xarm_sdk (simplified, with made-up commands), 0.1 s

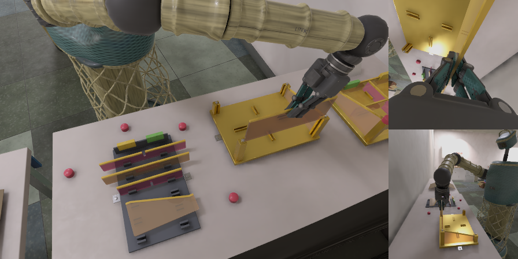R 859 23 200, -18 -36 -92, 88 -48 1, 4. Base. Camera 953 -491 736, -40 42 -82, 74 68 -1
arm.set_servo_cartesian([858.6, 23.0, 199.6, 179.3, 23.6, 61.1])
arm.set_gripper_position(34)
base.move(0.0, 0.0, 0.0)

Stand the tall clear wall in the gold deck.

arm.set_servo_cartesian([859.0, 24.0, 195.0, 179.3, 23.6, 61.1])
arm.set_gripper_position(0)
